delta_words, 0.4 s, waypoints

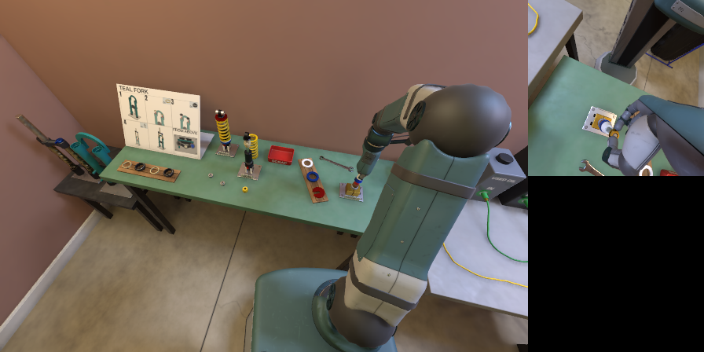R 387 625 509, 35 80 49, -46 60 -65, 5, tips 18 32 107, 19 60 106, 7 45 63. Base. Camera 798, 0 80 60, 100 0 0

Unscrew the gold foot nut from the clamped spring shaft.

R right 1 down 1 away 1 cw 6 open 5t500497500i499504500m500499503 B500500500
